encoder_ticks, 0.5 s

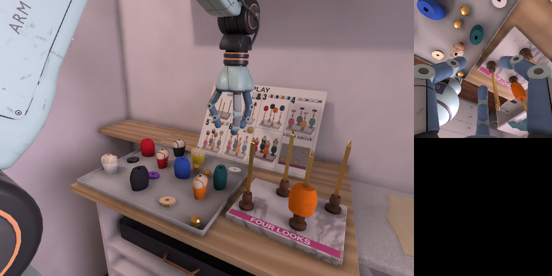R joints 29 18 91 3 66 78, 438 -237 203, -1 0 -100, -30 -95 1, 57, tips 0 -36 146, 31 18 147, -32 18 146. Torso joints 303. Base. Camera -143 -244 385, 93 11 -36, 13 -99 3
2375,2257,3085,2078,2799,2935,57,0,-36,146,31,18,147,-32,18,146,303,0,0,2048

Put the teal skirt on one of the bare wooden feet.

2336,2333,3159,2085,2642,2839,57,0,-36,146,31,18,147,-32,18,146,303,0,0,2048
